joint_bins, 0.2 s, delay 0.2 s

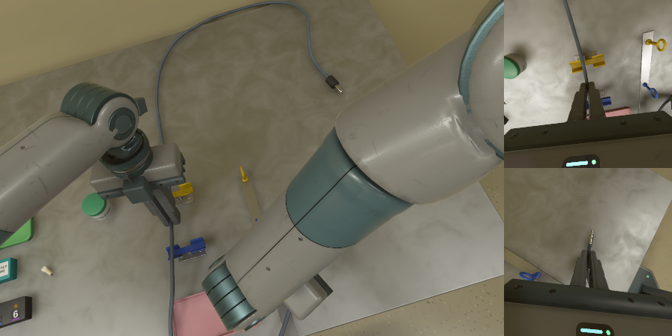R joints 122 -11 -131 111 -72 70 173, 480 -28 881, 16 -48 -86, -95 -32 0, 6. L joints 106 28 -115 85 114 -84 38, 632 192 915, -21 4 -98, -20 -98 0, 6. Torso joints 642. Camera 374 53 1521, 43 -5 -90, -35 -93 -12

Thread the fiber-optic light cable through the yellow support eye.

142 142 131 154 113 125 115 0 136 124 131 123 136 120 138 0 128
